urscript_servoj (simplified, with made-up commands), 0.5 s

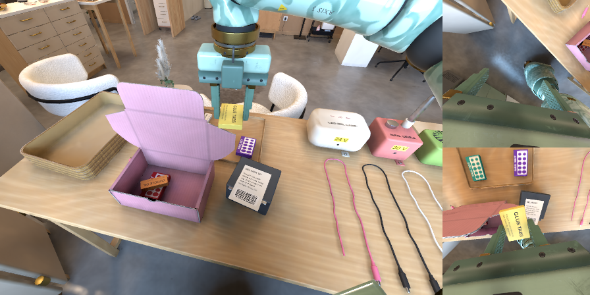R joints 116 32 -85 103 150 -124 137, 459 -119 266, 0 0 -100, -35 -94 0, 47. L joints 19 135 -8 111 162 -94 37, 362 440 312, 0 0 -100, 0 -100 0, 110. Torso joints 277. Base. Head -15 47. Camera 168 -20 492, 66 -17 -73, -26 -97 0
right: servoj([2.0316, 0.5532, -1.4853, 1.7981, 2.6169, -2.1667, 2.3970])
right: rq_move(146)
left: servoj([0.3355, 2.3626, -0.1459, 1.9333, 2.8257, -1.6402, 0.6472])
left: rq_move(0)
set_torso([0.277])
set_base([0.000, 0.000, 0.0000])
set_head([-0.2585, 0.8205])

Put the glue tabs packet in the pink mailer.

right: servoj([1.8665, 0.3207, -1.5338, 1.7962, 2.3626, -1.9870, 2.5766])
right: rq_move(149)
left: servoj([0.3393, 2.3635, -0.1469, 1.9336, 2.8271, -1.6416, 0.6470])
set_head([-0.2573, 0.8207])
